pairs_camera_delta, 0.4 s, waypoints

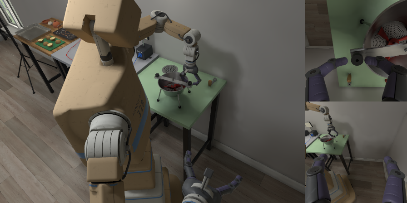R 167 183 618, 46 -32 83, 86 38 -34, 126, tips 0 -74 146, 0 74 147. L 228 -109 1347, 10 71 70, -81 -35 47, 34, tips 0 25 130, 0 -25 131. Base. Camera 1046, -10 -70 -70

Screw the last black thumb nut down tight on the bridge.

R: position x=+0 y=-1 z=+0 rotation rx=+0.0 ry=+0.0 rz=+0.0 | L: position x=+0 y=+0 z=+0 rotation rx=+0.0 ry=+0.2 rz=+0.2 grip=-11 thumb thumb_x=+0 thumb_y=-6 thumb_z=+0 index index_x=+0 index_y=+5 index_z=+0 | base forward=+0 left=-1 turn_left=+0.0
